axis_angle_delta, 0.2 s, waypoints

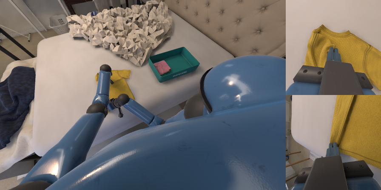R 443 92 33, 32 58 -75, 34 -81 -48, 2. L 752 18 43, 54 13 -83, 4 -99 -13, 3. Base. Camera 88 -30 735, 42 -21 -88, -45 -89 0

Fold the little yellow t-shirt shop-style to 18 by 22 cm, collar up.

right rotation: -0.36 0.19 0.91 0.5; gripper: 0.0
left position: 0.1 -0.3 -0.2; rotation: -0.40 -0.60 -0.69 0.1; gripper: 0.5
base: -0.1 -0.1 0.0
